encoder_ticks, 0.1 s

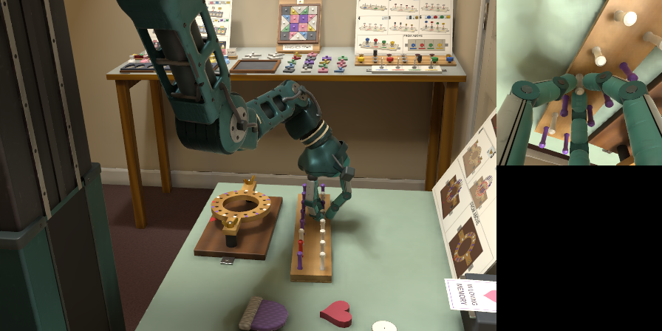R joints -73 17 71 -38 -76 -104, 264 379 46, 0 -1 -100, -100 -6 0, 9, tips 0 -12 153, 12 7 152, -12 7 153. Torso joints 805. Base. Camera 336 -643 595, -19 90 -40, 98 19 -5
1217,2240,2852,1611,1188,861,9,0,-12,153,12,7,152,-12,7,153,805,0,0,2048

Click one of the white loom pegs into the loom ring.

1216,2240,2850,1610,1191,863,0,0,-7,153,8,5,152,-8,4,153,805,0,0,2048
